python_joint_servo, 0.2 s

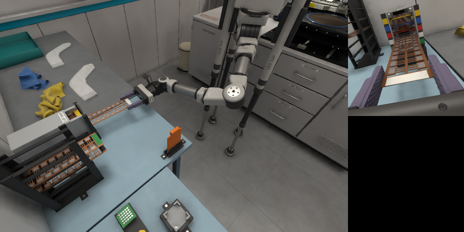R joints -22 69 106 106 26 -71 82, 807 -332 956, 95 -31 -3, -31 -95 -1, 65. Torso joints 688. Base. Camera 1168 184 1519, -56 -37 -74, -56 83 1
arm.servo_j([-0.379, 1.201, 1.851, 1.858, 0.458, -1.247, 1.435])
arm.gripper.move(0.065)
torso.move(0.688)
base.move(0.000, 0.000, 0.000)

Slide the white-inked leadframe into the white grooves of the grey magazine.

arm.servo_j([-0.273, 1.201, 1.800, 1.714, 0.435, -1.261, 1.416])
arm.gripper.move(0.056)
torso.move(0.687)
